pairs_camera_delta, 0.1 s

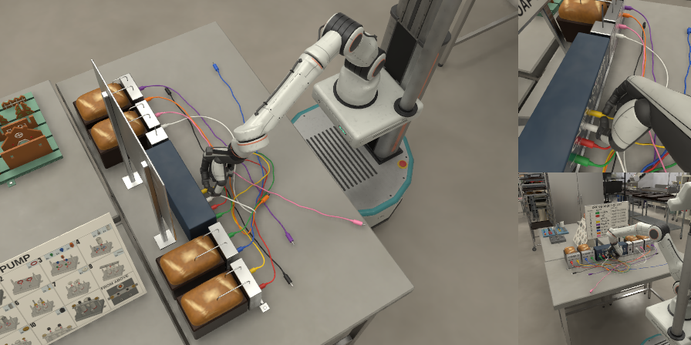R -158 62 1743, -23 88 42, -43 -48 76, 0, tips 25 53 154, 26 78 155, 9 62 94, -14 58 84, -31 57 77. Base. Camera 1583, 4 -51 -86

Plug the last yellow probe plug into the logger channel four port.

position x=+0 y=-1 z=+0 rotation rx=-0.1 ry=-0.1 rz=+0.1 grip=+11 thumb thumb_x=+0 thumb_y=-10 thumb_z=+1 index index_x=-2 index_y=+12 index_z=+2 middle middle_x=-1 middle_y=+0 middle_z=+6 ring ring_x=+0 ring_y=-1 ring_z=+9 little little_x=+0 little_y=-1 little_z=+3 | base forward=+0 left=+0 turn_left=+0.0
